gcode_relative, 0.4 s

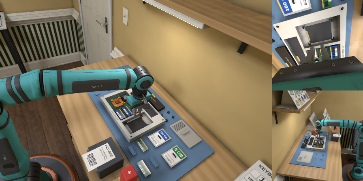R 600 -294 83, 0 0 -100, -96 27 0, 21. Base. Camera 135 -617 743, 60 44 -67, 65 -75 8

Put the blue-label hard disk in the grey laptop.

G91 G1 X-0.9 Y-106.3 Z-1.6 A-0.1 B0.1 C-0.5 S14.8
